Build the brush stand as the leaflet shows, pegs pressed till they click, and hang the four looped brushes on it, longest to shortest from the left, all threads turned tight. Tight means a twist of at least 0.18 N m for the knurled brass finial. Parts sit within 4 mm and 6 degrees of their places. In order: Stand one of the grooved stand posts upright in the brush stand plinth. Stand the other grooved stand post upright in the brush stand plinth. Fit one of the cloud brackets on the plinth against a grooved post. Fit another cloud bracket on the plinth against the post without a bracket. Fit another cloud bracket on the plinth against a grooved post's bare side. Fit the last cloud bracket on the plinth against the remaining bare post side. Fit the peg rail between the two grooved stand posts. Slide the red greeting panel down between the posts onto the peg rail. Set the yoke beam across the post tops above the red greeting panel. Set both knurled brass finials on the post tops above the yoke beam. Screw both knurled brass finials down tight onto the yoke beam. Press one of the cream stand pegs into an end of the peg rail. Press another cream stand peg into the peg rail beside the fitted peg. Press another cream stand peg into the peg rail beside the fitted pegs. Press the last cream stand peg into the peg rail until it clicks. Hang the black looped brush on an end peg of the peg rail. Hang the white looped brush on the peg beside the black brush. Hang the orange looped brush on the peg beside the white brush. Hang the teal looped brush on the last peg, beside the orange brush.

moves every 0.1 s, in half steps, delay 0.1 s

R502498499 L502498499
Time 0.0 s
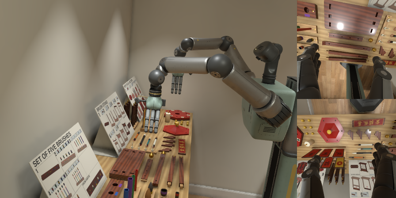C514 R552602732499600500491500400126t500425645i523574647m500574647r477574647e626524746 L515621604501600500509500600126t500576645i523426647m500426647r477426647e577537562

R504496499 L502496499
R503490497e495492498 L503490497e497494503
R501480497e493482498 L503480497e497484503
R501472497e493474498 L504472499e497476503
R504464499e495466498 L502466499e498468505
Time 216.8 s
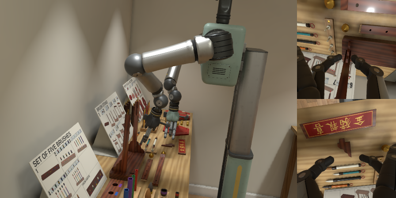C514 R548665689500600498480498402058t500461636i523600631m500537637r477602629e554547752 L509654639475596516484512402021t500520645i523397629m500482646r477401632e491546574

R501514497 Lr500496496
Lr500496496
R502498499 Lr500496496
Lr500496496
hold
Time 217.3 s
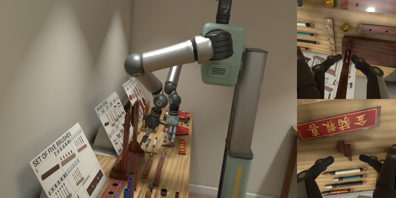C514 R548670688500600497480497402058t500461636i523600631m500537637r477602629e554550751 L509654639475596516484512402021t500520645i523397629m500482646r477401633e491546574

hold
hold
R502498499 Lr500496496
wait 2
R509512501
R516524503e520518501 Lr500496496
R516530503
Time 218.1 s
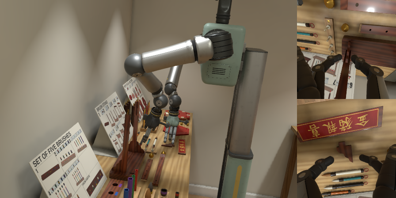C514 R549672689500600497480497402058t500461636i523600631m500537637r477602629e555550752 L509654639475596516484512402021t500520645i523397629m500482646r477402633e491546574

R509534501
R504534499
R501532497 Lr500496496
R501520497
Lr500494494
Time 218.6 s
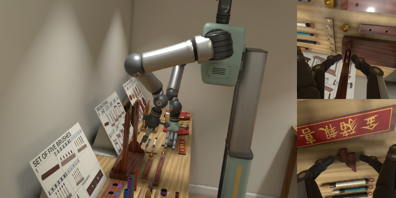C514 R550681690500600497480497402058t500461636i523600631m500537637r477602629e557556750 L509654639476596516484512402021t500520645i523397629m500482646r477402633e491546574

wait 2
Lr500496496
hold
R502502499
R502506499
R501508497
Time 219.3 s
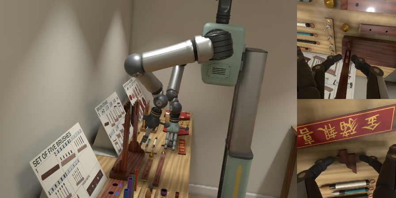C514 R550681690500600497480497402058t500461636i523600631m500537637r477602629e557557749 L509654639475596516484512402021t500520645i523397629m500482646r477402633e491546574

R501498497 Lr500496496
Rt500500501
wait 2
Lr500496496
hold
Rt500501499i500502498m500499499
R501506497t500505494m500495494
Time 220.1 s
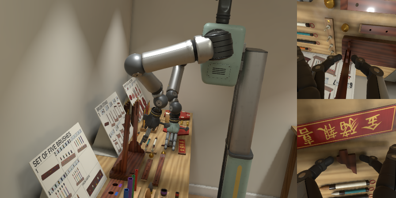C514 R550682690500600497480497402059t500461636i523600631m500537637r477602629e557557749 L509654639475596516484512402021t500520645i523397629m500482646r477402633e491546574

R501514497t500504498m500496500r500500501 Lr500496496
R501514497t500505499i500500499m500493499r500497503
R501508497t500506500i500497502m500490499r500494505
Rt500507500i500495504m500487496r500494505
Ri500495504r500494505 Lr500496496
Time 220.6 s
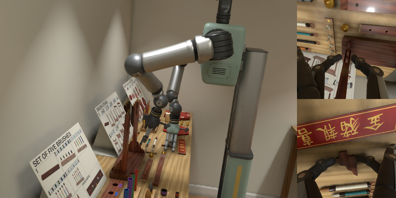C514 R550683690500600498480498402044t500467631i523595635m500528634r477599632e557558749 L509654639475596516484512402021t500520645i523397629m500482646r477402633e491546574

Rt500505500i500496503m500493497r500494505
Rt500510496m500489493r500493505
Rt500511496i500497502r500493505
Rr500493504
Ri500497502r500493504 L501496497t500501500m500499501r500496496
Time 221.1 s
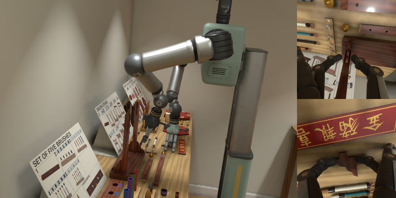C514 R550684690500600497480496402041t500469630i523592638m500527631r477592638e557558748 L509654639475596516484512402021t500520645i523397629m500482646r477403634e491546574

R502490499r500493504 L504476499498506501500t500505500m500495501
R502474499t500508497i500497502r500493504 L504448500498514501500t500507500m500494500
R499456498500494500500r500493504 L506416504496522500500
R497440493496486500500i500498501r500494503 L507392502494528500500r500496497e481418507
R489442487489468500500 L510384503494532500500m500498500e483406506
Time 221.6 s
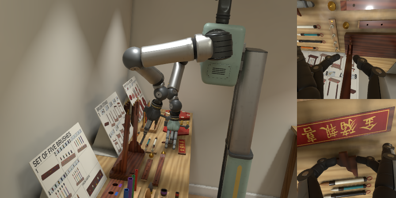C514 R550677689500600496483496401041t500470629i523589640m500528631r477583643e558555751 L510640640477596516472510405032t500526645i523397629m500476647r477403634e489539574

R481452479484448497500i500498501r500496502 L510380503493534498500e489406500
R476458475481438496500i500497501r500497501 L508380503491536499500r500496496e493408498
R475458473480434497500 L508382505492544501500r500496497e502388506
R476460475478436498500i500496502 L511408507492554501500e507396502
R476460475478436498500i500495502 L516436509491562499500e509428495
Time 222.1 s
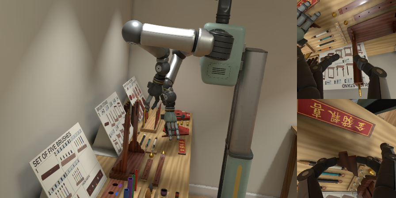C514 R544664684508598481533479408041t500470629i523584642m500528631r477578645e555546753 L512609641483597518439504421034t500527645i523397629m500475647r477399631e486512574

R477460472478436498500 L517464511491568499500
R475458473478436500500i500496502e452474480 L514484510492570501500
R475460473477438500500 L512496510496568500500
R472458472474436504500 L514498510496570500500
R477460472471440507500 L514500508498568501500
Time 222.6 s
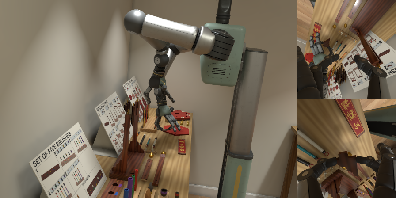C514 R538654677524592470578463449041t500470629i523579645m500528631r477578645e545538750 L516602645495598518404500472034t500527645i523397629m500475647r477397629e488501574

R476458475466442511500 L517498511501570502500
R477458474464442512500 L517498511501570502500
R476460475462444512500 L516498509501568502500e502492506
R475460473462444512500 L514500510503570501500e502490506
R475460473462446512500 L514500510504570500500e501494504
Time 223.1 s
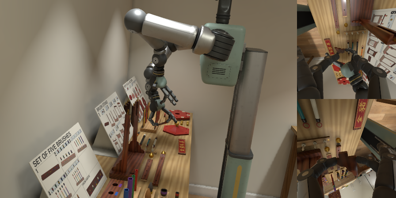C514 R531643670536583457593465509041t500470629i523579645m500528631r477578645e539533747 L520602648505598518407499536034t500527645i523397629m500475647r477397629e488500574

R475460473462446512500 L514500508506568500500e501496504
R477462472460446513500 L514498508508568499500e501496504
R480466475466454511500 L514498508509558501500e501496504
R487474482475466507500 L511500507507544502500e503496507
R491484488487480505500 L508498503503526501500e503496507
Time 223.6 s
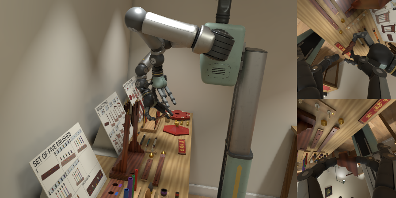C514 R524633663550572451579486560041t500470629i523579645m500528631r477578645e530529740 L523603651516597518443494582034t500527645i523397629m500475647r477397629e488499576

R498494494494492502500t500509496i500499500m500488496
hold
L503498497502500499500
hold
hold
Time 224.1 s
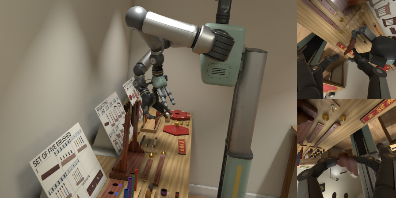C514 R524632662552570451575490565041t500470629i523578645m500529632r477578645e528528738 L524602651517597517449494586034t500527645i523397629m500475647r477397629e489498577

L501500497
hold
R504498499
hold
R504500499
hold
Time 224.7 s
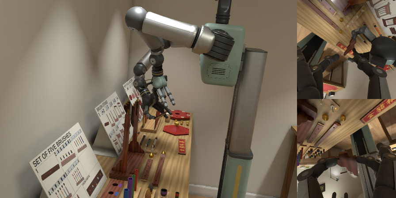C514 R524632662552570451575490565041t500470629i523578645m500529632r477578645e528528738 L524603651517597517449494586034t500527645i523397629m500475647r477397629e489498577

hold
R501498497m500489496
L504504499503498503500t500499500
L507514497512496508500t500496499i500501501m500506499r500502501
Rm500487496 L513526495523494515500t500499500i500501500m500501500r500501500
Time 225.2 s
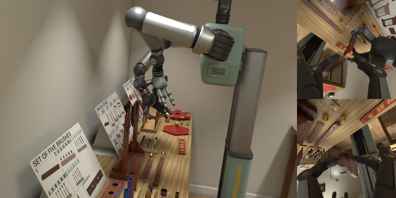C514 R524632662552570451575490565041t500471629i523578645m500529632r477578645e528528738 L524603652515597520449491585034t500527645i523397629m500475647r477397629e489498577

L518536496534492523500t500497499m500503499
L522542496542490527500t500499500i500499499m500499500r500498499
L524546495546488530500i500496496
L520540497540488528500i500496496
L516532498531492520500i500496496r500501501
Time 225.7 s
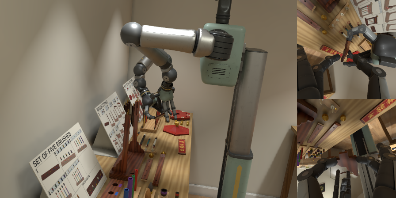C514 R524632662552570451575490565041t500471629i523578645m500529632r477578645e528528738 L528614652492586551448453571029t500524645i523400631m500477646r477396628e486514569

L513528499525494516500t500501500i500497498
L511526502523494515500i500498498
L505524502515494511500i500497497e518580452
L498520507e516558468
L497514510503500503500i500499499e510532486
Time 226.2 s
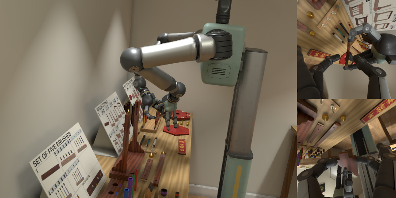C514 R524632662552570451575490565041t500471629i523578645m500529632r477578645e528528738 L530621653478573565451434558030t500525645i523398630m500477646r477397629e488538556

L500506506503500501500
R502498499
hold
hold
L498506505500502500500
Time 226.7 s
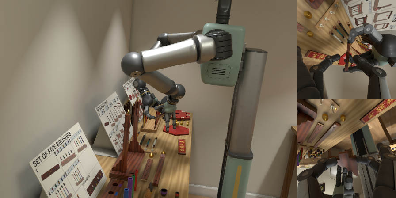C514 R524632662552570451575490565041t500471629i523578645m500529632r477578645e528528738 L529622655477572565452433557030t500525645i523398629m500477646r477397629e489542555

L490512514497504499500
L490518519
L493520520
L500512511
hold
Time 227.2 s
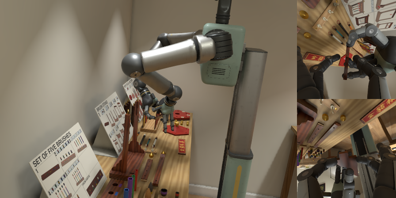C514 R524632662552570451575490565041t500471629i523578645m500529632r477578645e528528738 L527626659479573565452434559030t500525645i523398629m500477646r477397629e489543558

hold
Lt500499500m500501500
Lt500495500m500504500
hold
hold
